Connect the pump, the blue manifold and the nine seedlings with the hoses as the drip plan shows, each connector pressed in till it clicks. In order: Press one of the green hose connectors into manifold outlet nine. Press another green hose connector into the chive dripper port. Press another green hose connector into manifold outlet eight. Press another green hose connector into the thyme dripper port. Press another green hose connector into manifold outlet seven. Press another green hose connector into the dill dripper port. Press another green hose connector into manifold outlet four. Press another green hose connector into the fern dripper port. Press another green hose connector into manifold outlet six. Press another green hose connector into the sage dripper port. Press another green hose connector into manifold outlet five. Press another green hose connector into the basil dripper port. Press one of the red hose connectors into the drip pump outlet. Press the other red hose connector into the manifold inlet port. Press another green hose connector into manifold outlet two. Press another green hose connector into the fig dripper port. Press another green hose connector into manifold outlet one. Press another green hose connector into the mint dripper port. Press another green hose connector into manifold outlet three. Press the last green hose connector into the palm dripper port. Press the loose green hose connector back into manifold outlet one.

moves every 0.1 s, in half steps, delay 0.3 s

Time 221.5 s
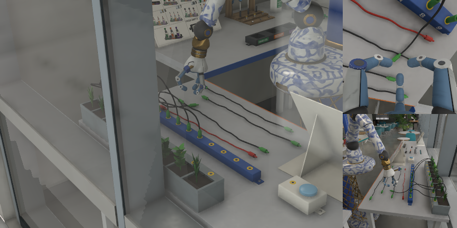C528 R506740741481598491447497585036t500474633i522513633m477513633e564610759

hold
R500500500
hold
hold
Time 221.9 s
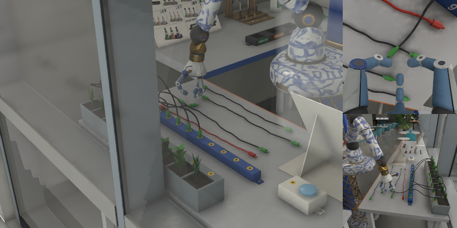C528 R507747746484598490449500586036t500474633i522513633m477513633e559616766

hold
R481500518510502493500t500495500i505502500m496502500
R461502537518502489500t500494500i505503500m495503500
R450510547522502486500
R451520550521500488500
R467530533515500491500
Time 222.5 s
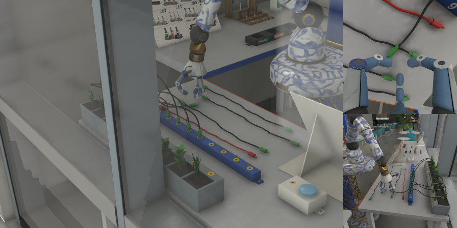C528 R507747746485598491449500586036t500474633i522513633m477513633e558617765

R486534511
R496528498
R496520498
R488510492
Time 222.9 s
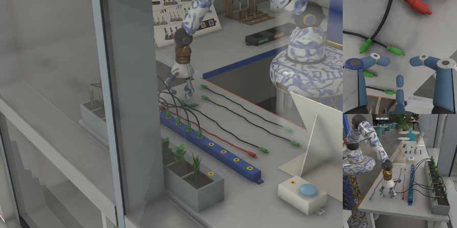C528 R497751756495600506449492586047t500468632i527516633m473516633e552625762

R481504484
R471500478
R462500473
R462500473
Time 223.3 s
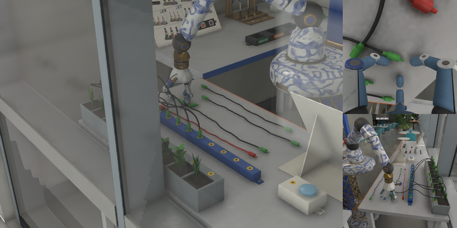C528 R495755756495600507450492586047t500468633i527516633m473516633e549629761

R469498477t500502500i498498500m502498500
R485484489t500505500i496497500m504497500
R500470500t500504500
R513454510i497498500m504498500
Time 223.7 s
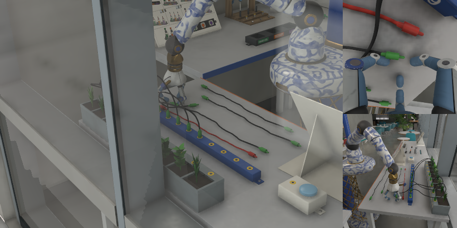C528 R488755751495600507450492586047t500468633i527516633m473516633e546633758

R522452510499502502500t500502499i498499499m502499499
R535468490496510505500t500506498i494497497m506497497
R550488468490520508500t500502499i498499499m502499499
R556500455487524509500t500504499i494497498m506497498e527462490
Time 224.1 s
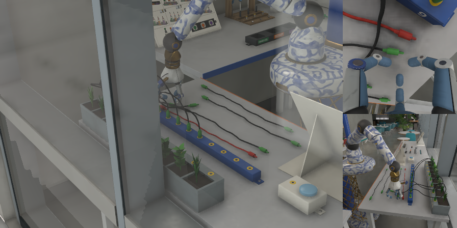C528 R487750750494600507449491586039t500472633i524513633m476513633e548630757

R556500455487526509500t500498502i502501502m498501502e526466488
R557500453487524509500
R553502456487522509500t500498501
R535502472490514507500
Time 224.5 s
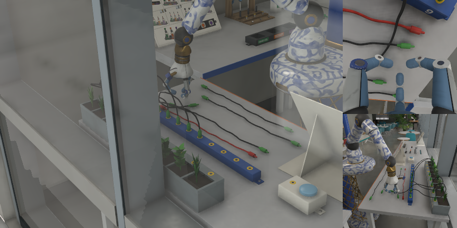C528 R496746745489599502460494592030t500476631i520511631m480511631e554621756

Ri501501500
R500500500500502500500
hold
hold
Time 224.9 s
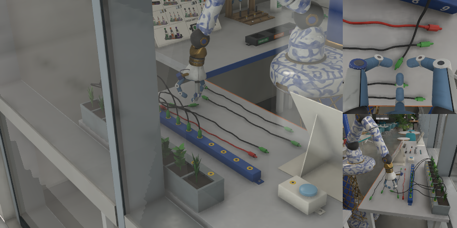C528 R506746736482598495475500597034t500474633i522512633m478512633e559615752

hold
R482522509t500503500i498499500m502499500
R467544518500502500500t500502500i498499499m503499499
R473548516t500505498i494496497m507496497
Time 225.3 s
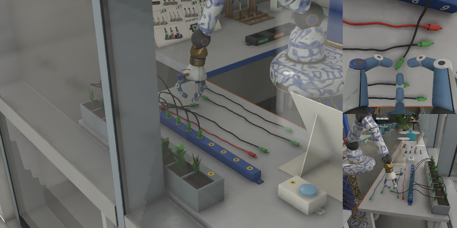C528 R506746736482598496475500597035t500474632i522513633m478513633e559615751

R490536507t500503500i497498500m503498500
R500526500t500501499i498498499m502498499
R500520500t500499502i500500502m500500502
R501512498t500503501i497498501m503499502
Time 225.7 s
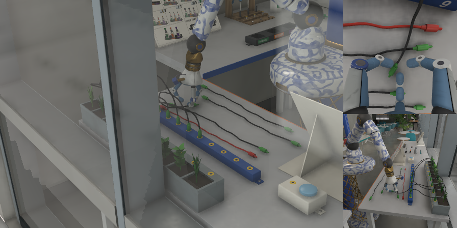C528 R502753739483598496476500597029t500477632i520512632m481511632e554621753

Rm501500503
R500508496t500504501i496498500m501499503
R500508496t500503501i496498500m501499503
R500508496t500503501i496498500
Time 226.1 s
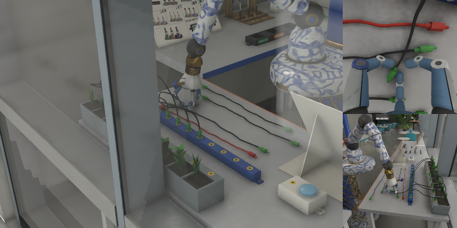C528 R502756739482598496476500597023t500479632i518510632m485509629e552624752

R500508496t500498501i496498500m501498503
Ri496498500m496501503
R499508497i496498500
R500508496i496498500m495501503
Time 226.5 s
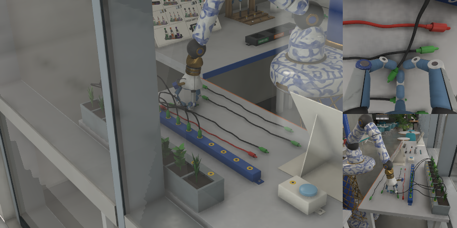C528 R502756738482598496476500597014t500484632i513508633m489508630e552624751

Ri496497500
R502508496i496497500
Ri496498500
Ri496498500
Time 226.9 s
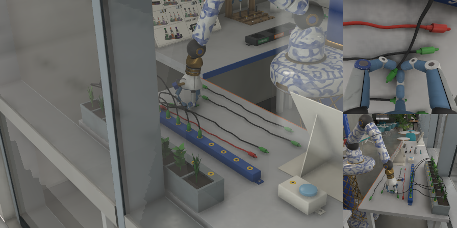C528 R502756738482598496476500597011t500483631i509505632m489508629e552624751

hold
Ri496498501
hold
Rt500500501i501500500
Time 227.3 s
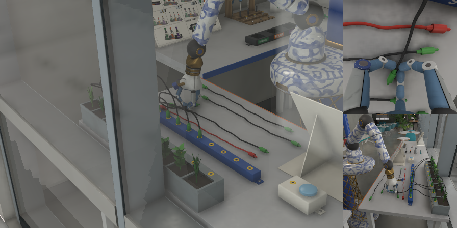C528 R502756738482598496476500597008t500483631i505503632m489508629e552624751

Rt500504499i497498497m501497500
Rt500507497i493495493m506495497
R501506498t500509496i489493491m508493495
R501500498m508494495
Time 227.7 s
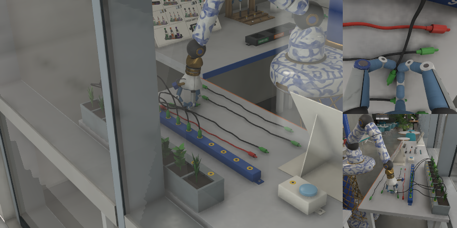C528 R501756738482598496476500597007t500482632i502502632m489508630e552624751

R501496498t500508496
R501492498i489493491
R500482500t500507496i490494492m506495496
R500474500
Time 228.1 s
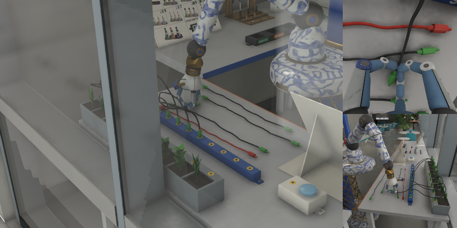C528 R502757738482598496476500597003t500485631i502501631m491507629e552624751

R501468498
R498462495499500502500
R500442476501500516500
R510420450502500534500t500506497i492495494m505496497
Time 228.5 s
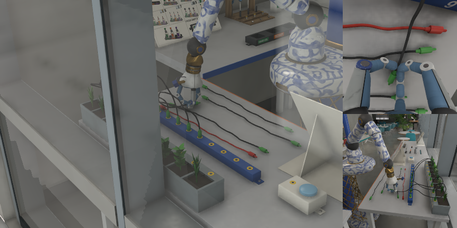C528 R502753737482598496476500597002t500486631i502502631m491506630e554622751

R522414424501498547500i491494493
R529422414499496550500t500507496i490494492m507495495
R529430410496494551500t500509495i489493490m508494494e610472368
R529432399491494553500i488493490m509494494e607486388
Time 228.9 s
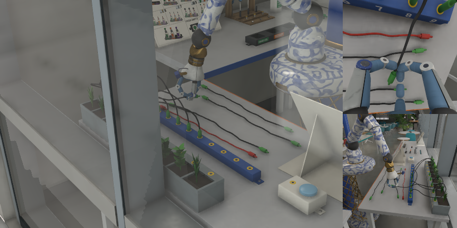C528 R502742732471596496476497597002t500486631i502502631m491506630e563612744

R531430391487492556500e600496407
R533432385484490554500t500509495e590504425
R530434382480488553500i488492489m509494493
R529436381476486553500
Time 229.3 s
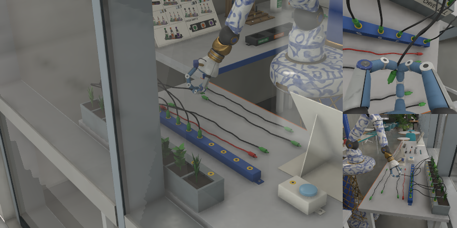C528 R507726713439579491475492596002t500486632i502502632m491506630e584604720

R525438379474486552500i487492489
R519440377471484553500e535546430
R510444374473482549500e525556428
R491448372478482538500
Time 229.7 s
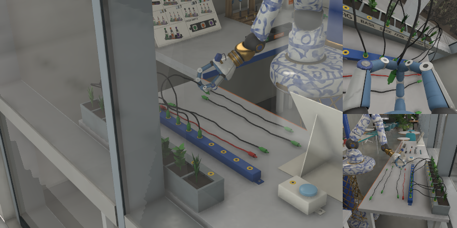C528 R513711688417550475469496595002t500486632i501502632m491506631e600606707

R466450378488486525500
R434454390498490514500
R409462407507496510500
R386484427510500507500t500510494e460548473
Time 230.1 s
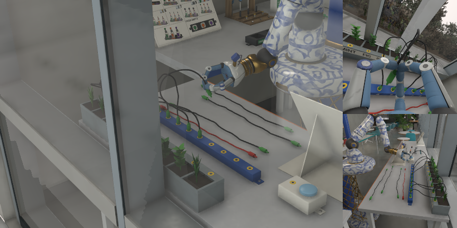C528 R515697662410516460459502591002t500486632i501502632m491506631e605614695

R378512448513504506500
R389550469512506503500
R411582483508504502500m510494492
R445612495504502502500
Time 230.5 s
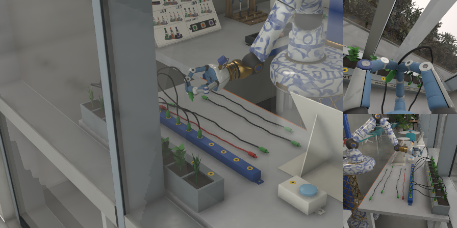C528 R501690644410509457456497590002t500486632i501502632m491506631e600620691

R473624501e462604472
R492602503
R499568502
R498532504
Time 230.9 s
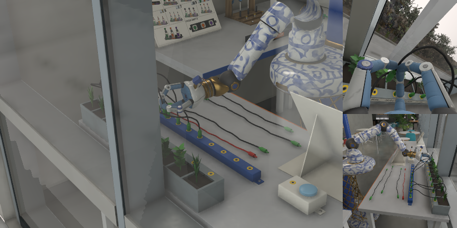C528 R480701638408509461460490591002t500486632i501502632m491506631e589639684

Rt500507496i491494492m506496495
R500502500t500505498i494495495m503497498
hold
hold
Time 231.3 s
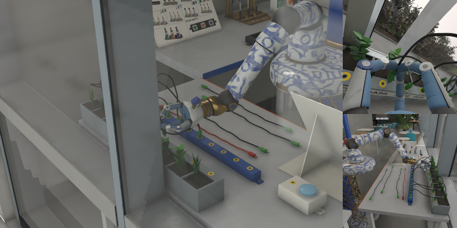C528 R478719638408509461460490591002t500486632i501502632m491506631e585651681

hold
Rm504497497
R500502500
R503510495497502497500
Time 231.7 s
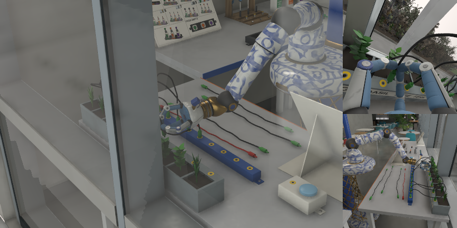C528 R478720638408509461460490591002t500486633i501502633m490506631e585651681

R505516489492504494500
R504512491
hold
hold
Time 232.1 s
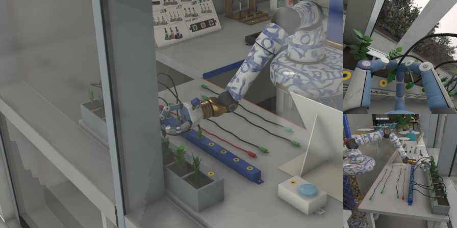C528 R478720638408510461460491591002t500486633i501502633m490506631e585652681

R499500502
R496506500
R491510500
R491512500
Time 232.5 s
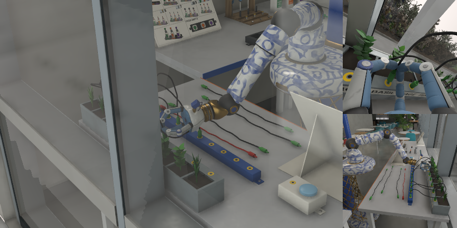C528 R479722637408510462461495592002t500486633i501502633m490506631e585653681

R491512500
R493512501
R495512502i493495494m505497497
R500510504497500497500t500507496i492494493m506496496
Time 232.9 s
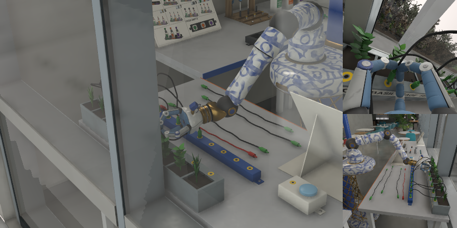C528 R477724637408511462461494592002t500486633i501502633m490506631e584655681

R507508508492500494500i490493491m507495495
R512508512487500494500t500509495i489492490m509494494
R516508512485500493500t500510494i488492489m510494493
R514508509489500495500t500511493i487491487m511493491
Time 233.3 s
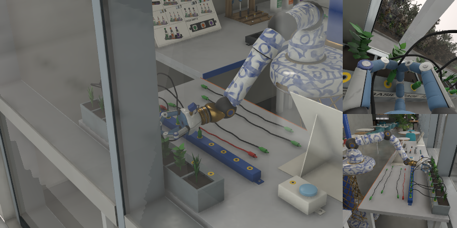C528 R476725637408511462461497592002t500486633i501502633m490506631e582656681

R510510507493500497500
hold
hold
hold
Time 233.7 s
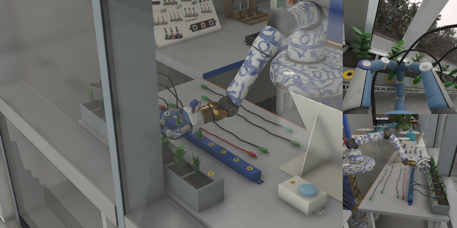C528 R479725639408510461462506592002t500486633i501502633m491506632e582654682

R501506498533496511500e521508488
R502506496562492522500
R503506493578490527500
R503506495573490527500
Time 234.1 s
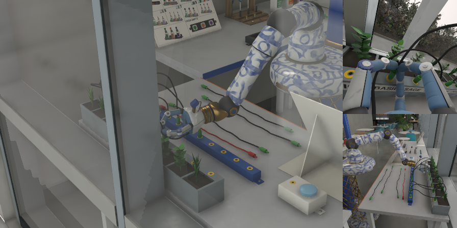C528 R479725639408510461461506592002t500487633i501502633m491506632e582654682

R502506496547494517500
hold
R501508503504500500500
hold
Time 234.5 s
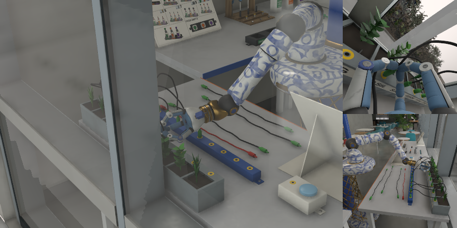C528 R479725637409513460459454579001t500487632i501502633m491506632e589657678

hold
hold
Ri486491488
hold
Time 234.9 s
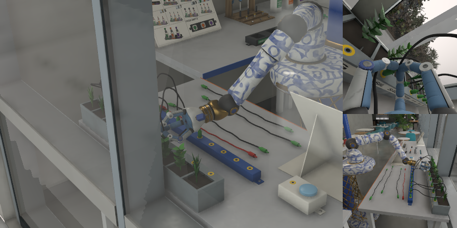C528 R479725638409513461460451577001t500488632i501502633m491506631e590657678

hold
R500506500
R500504500t500514490i480488480m517490485
R500508500t500518485i475485471m523486477
R499512502t500519484i475484469m523486476e504514495
R499516502i475484470
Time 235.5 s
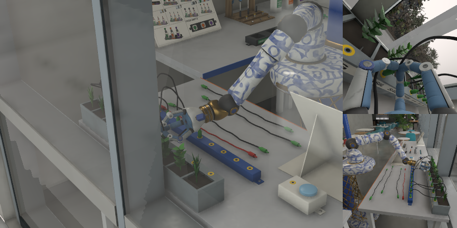C528 R479725638409513461460451577000t500489632i502502633m491506631e590657678

R502522501
R502524501
R502524501m522486476
R500518500t500518485
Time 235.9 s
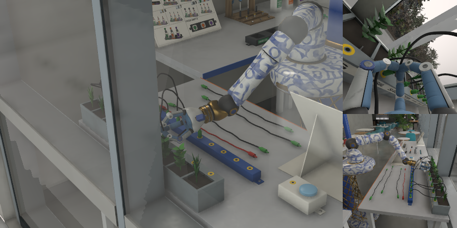C528 R479726638409513461460451577000t500491631i500502632m493505631e590658677

hold
hold
hold
R499508502t500516487i479486475m520487478
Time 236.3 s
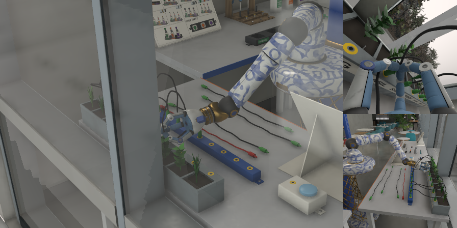C528 R480727637409513461460451577000t500491631i500502632m493505632e590659677

R499500502t500510493i489492487m513491488
R499496502t500497499i507503498m498500498
R499492502t500488501i519509501m488505501
Rt500481503i525512501m482508501
Rt500481503i526512501m486507502
Rt500491501i517508500m493504501
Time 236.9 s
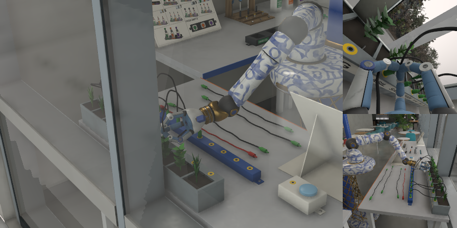C528 R480726637409514461459451577000t500490631i501502631m493506631e590658677

Rt500500499i503502500
Rt500504499i497498501
Ri495497501
hold
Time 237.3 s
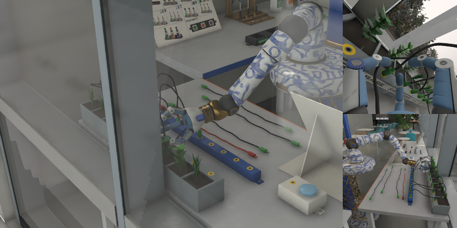C528 R479726638409514461459451577041t500470634i526515632m477513633e590658677

hold
hold
hold
hold
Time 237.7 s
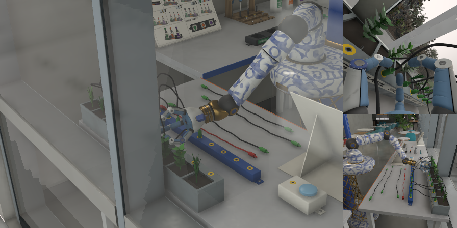C528 R479726638409514461459451577037t500474633i524513633m477513633e590658677

R511494505
R525490512
R545488521
R563486527
R581484535e556460493
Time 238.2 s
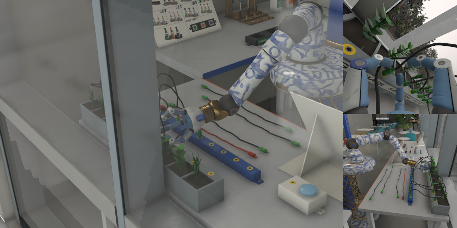C528 R480726638409514461460451577036t500474633i523513633m477513633e591657677

R593484541
R602484542
R602482542504500500500
R587476531525496498500
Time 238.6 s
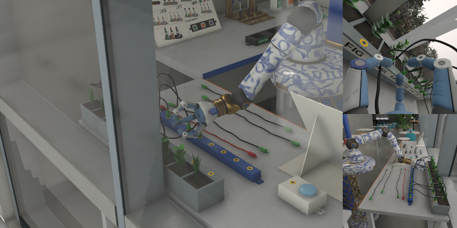C528 R493722643409514460459451577036t500474633i523513633m477513633e599649676

R568474516550488497500
R547482504570482497500e558438527
R533494500580476498500e553454524
R526502497582470498500e544466520
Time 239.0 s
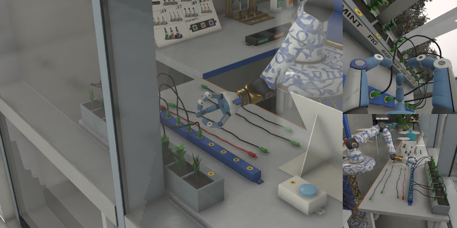C528 R513719651410517460457446573036t500474633i523513633m477513633e612638678

R523502497581466500500e535470519
R521502497578462503500
R522502495576458502500
R520502494574454501500
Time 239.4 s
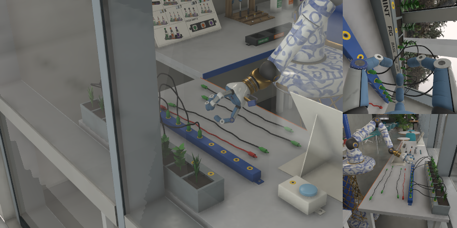C528 R521717651417540461448419527036t500474633i523513633m477513633e622628682

R520502496572452500500
R520502494569448499500
R523504493567446498500
R520506494563442496500
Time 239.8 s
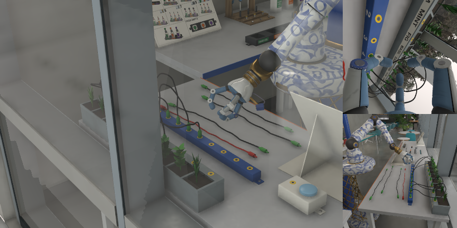C528 R526719650427559465452420465036t500474633i523513633m477513633e626622686

R520506494562438495500
R521508492558436494500
R522508490554434492500
R520510490553432491500
